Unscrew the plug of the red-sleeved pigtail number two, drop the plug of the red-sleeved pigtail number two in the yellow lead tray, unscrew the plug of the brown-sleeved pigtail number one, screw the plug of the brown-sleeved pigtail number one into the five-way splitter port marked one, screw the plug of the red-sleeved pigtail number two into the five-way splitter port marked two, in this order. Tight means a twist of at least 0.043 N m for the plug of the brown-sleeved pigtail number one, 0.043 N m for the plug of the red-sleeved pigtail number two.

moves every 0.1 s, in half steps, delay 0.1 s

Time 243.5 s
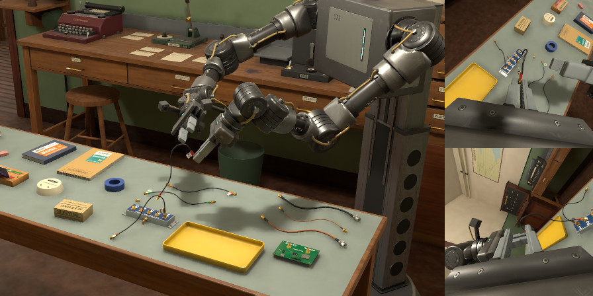C523 R477659634497500400442582502028e501638760 L484672622437578502502500600007e572666663

hold
hold
hold
R500500492499500485497
R498502481499500473496
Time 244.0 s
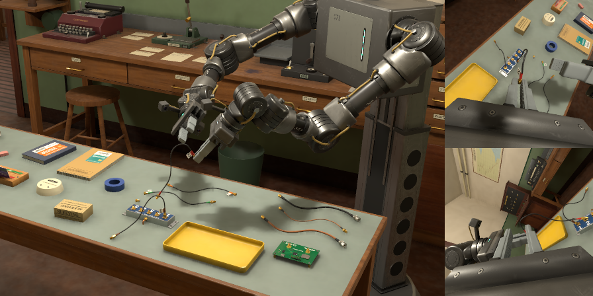C523 R477659634497500400444583501028e501638760 L484671622437578502502500600007e572666663

R497502475499500465500
R497502475500500463500
R499502477500500463500
R497502477499502465496
R497500475498502469500
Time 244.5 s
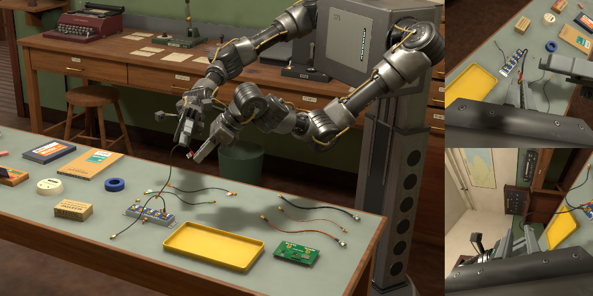C523 R476659629497500400469595501020e504640755 L484671622437578502502500600007e572666663

R497502475499500473500
R497502473500500482500
R498500471500500490500
R500500469
R500498471500500498500
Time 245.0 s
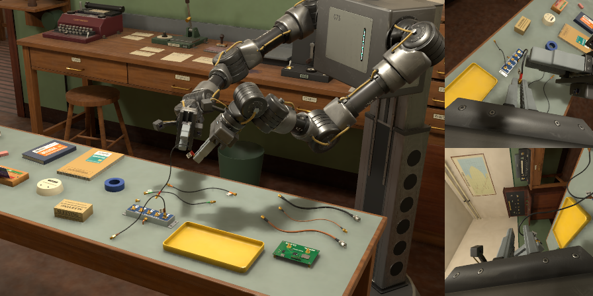C523 R475660622497500400486599500020e509641746 L484671622437578502502500600007e573666663

R500500480
hold
hold
R500498502500500500480
hold
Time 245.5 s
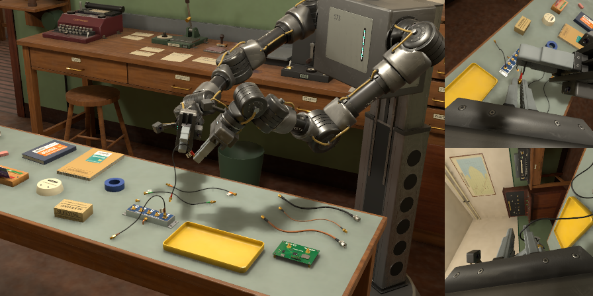C523 R475660619497500400486599501020e512640740 L484671622437578502502500600007e572666663

hold
R500500500
hold
hold
hold
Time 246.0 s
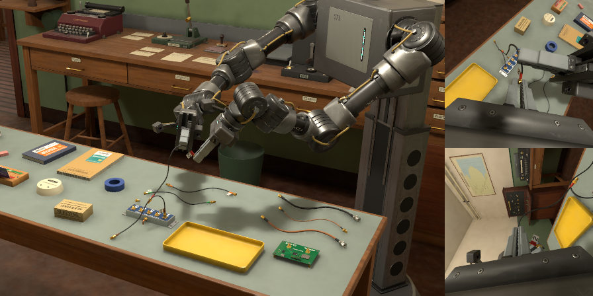C523 R475660619497500400486599501002e511640741 L484671622437578502502500600007e572666663

hold
hold
hold
hold
hold
